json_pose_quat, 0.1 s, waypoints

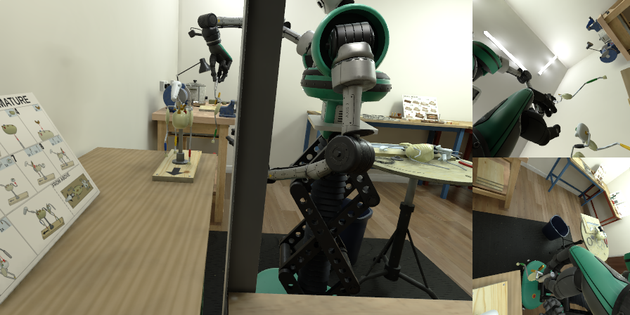R 446 -153 1171, 2 26 -97, -52 -82 -23, 4, tips 15 37 124, 24 56 126, 6 56 125, -10 43 56, -22 42 51. L 343 -7 971, 91 -20 35, 35 81 -47, 22, tips 15 -28 124, 24 -65 125, 6 -66 126, -10 -40 66, -21 -39 59. Base. Camera 177 1103 1190, 12 -96 -26, -99 -15 7
{"right": {"position": [0.446, -0.153, 1.171], "rotation": [0.127, -0.955, 0.268, 0.026], "gripper": 0.004, "thumb": [0.015, 0.037, 0.124], "index": [0.024, 0.056, 0.126], "middle": [0.006, 0.056, 0.125], "ring": [-0.010, 0.043, 0.056], "little": [-0.022, 0.042, 0.051]}, "left": {"position": [0.343, -0.007, 0.971], "rotation": [0.768, -0.088, 0.562, -0.295], "gripper": 0.022, "thumb": [0.015, -0.028, 0.124], "index": [0.024, -0.065, 0.125], "middle": [0.006, -0.066, 0.126], "ring": [-0.010, -0.040, 0.066], "little": [-0.021, -0.039, 0.059]}, "base": [0.000, 0.000, 0.000]}

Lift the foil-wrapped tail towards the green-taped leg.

{"right": {"position": [0.444, -0.107, 1.176], "rotation": [0.128, -0.969, 0.211, 0.030], "gripper": 0.000, "thumb": [0.016, 0.052, 0.119], "index": [0.022, 0.047, 0.122], "middle": [0.006, 0.049, 0.122]}, "left": {"position": [0.343, -0.008, 0.971], "rotation": [0.768, -0.090, 0.561, -0.295], "index": [0.024, -0.066, 0.125], "middle": [0.006, -0.065, 0.125]}}
